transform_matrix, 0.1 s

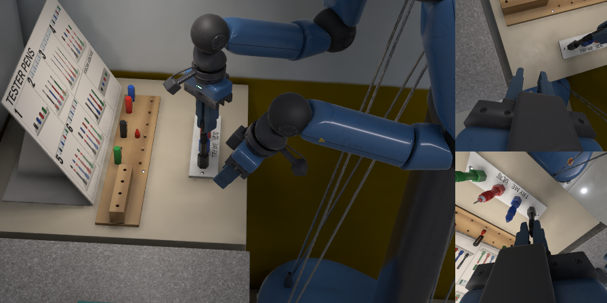R 402 -13 986, 0 0 -100, -73 68 0, 11. L 354 163 1004, 45 -22 -87, -43 -90 0, 30. Base. Camera 358 1171 1943, 0 -75 -66, -100 -4 5
right matrix: -0.678 -0.735 0.000 0.402 -0.735 0.678 -0.001 -0.013 0.001 -0.001 -1.000 0.986; gripper: 0.011
left matrix: 0.783 -0.427 0.453 0.354 -0.369 -0.904 -0.215 0.163 0.502 0.002 -0.865 1.004; gripper: 0.030
base: 0.000 0.000 0.000

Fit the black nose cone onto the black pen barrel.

right matrix: -0.672 -0.741 0.000 0.402 -0.741 0.672 -0.001 -0.013 0.001 -0.001 -1.000 0.985; gripper: 0.022
left matrix: 0.783 -0.427 0.453 0.354 -0.369 -0.904 -0.215 0.163 0.501 0.002 -0.865 1.004
